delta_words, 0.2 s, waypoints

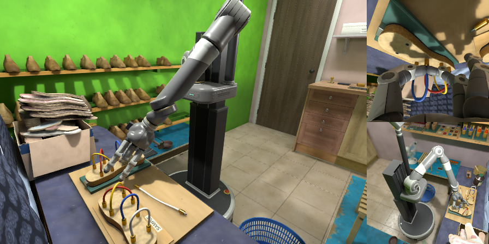R -232 415 662, -60 80 -1, 2 0 -100, 0, tips 0 -14 158, 30 95 176, 0 7 161, -30 95 176. Base. Camera 498, 1 36 93, 100 -3 0

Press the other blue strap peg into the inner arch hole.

R left 2 down 10 tipaway 0t500515491i500500500m500478485r500500499 B500500500
